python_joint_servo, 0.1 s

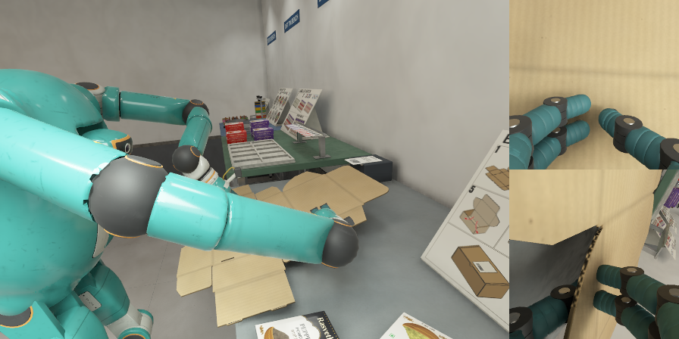R joints 71 48 -82 49 -2 51 43, 641 -156 864, 32 88 -36, -34 46 82, 0, tips 0 -8 145, 12 9 146, -12 5 145. L joints 86 29 -90 109 -143 84 17, 465 -5 835, 59 0 -81, 0 -100 0, 6, tips 0 12 145, 12 -11 147, -12 -11 146. Torso joints 472. Base. Camera 402 -735 1197, 12 95 -29, 98 -16 -9
right.servo_j([1.245, 0.840, -1.427, 0.847, -0.042, 0.883, 0.748])
right.gripper.move(0.000)
right.move_thumb(0.000, -0.008, 0.145)
right.move_index(0.012, 0.009, 0.146)
right.move_middle(-0.012, 0.005, 0.145)
left.servo_j([1.500, 0.510, -1.574, 1.904, -2.500, 1.464, 0.297])
left.gripper.move(0.006)
left.move_thumb(0.000, 0.012, 0.145)
left.move_index(0.012, -0.011, 0.147)
left.move_middle(-0.012, -0.011, 0.146)
torso.move(0.472)
base.move(0.000, 0.000, 0.000)

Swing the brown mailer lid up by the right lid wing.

right.servo_j([1.247, 0.839, -1.427, 0.845, -0.042, 0.884, 0.749])
right.move_thumb(0.000, 0.008, 0.136)
right.move_index(0.012, -0.002, 0.140)
right.move_middle(-0.012, -0.007, 0.140)
left.servo_j([1.479, 0.499, -1.591, 1.881, -2.525, 1.443, 0.301])
left.gripper.move(0.007)
left.move_thumb(0.000, 0.013, 0.145)
left.move_middle(-0.012, -0.012, 0.147)
